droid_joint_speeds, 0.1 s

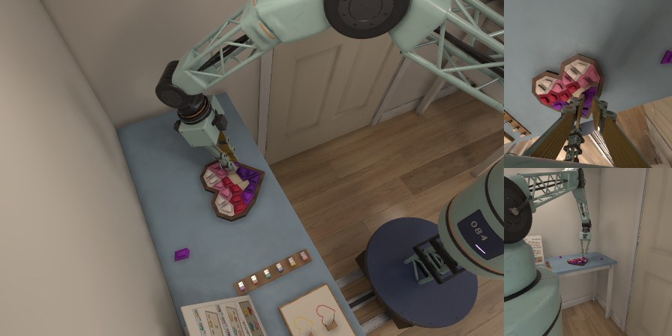R joints 39 62 73 -1 64 -5, 682 -533 73, -27 20 -94, -56 -83 -2, 20. Torso joints 202. Base. Camera 860 -7 986, -22 -45 -87, -90 43 1

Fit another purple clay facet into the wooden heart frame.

[-0.03, 0.03, 0.03, -0.06, -0.08, 0.05, 0.91, 0.000, 0.000, 0.000, 0.00]
